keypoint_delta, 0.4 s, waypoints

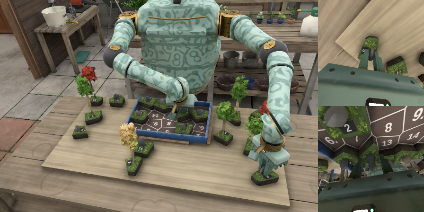R 44 710 871, 12 87 49, -97 0 24, 46. L 294 727 542, 1 100 0, -39 0 92, 15. Base. Camera 794, -5 62 79, 100 9 0

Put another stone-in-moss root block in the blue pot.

R497487493501500499501500500 L499485501506499485496500513 B500500500
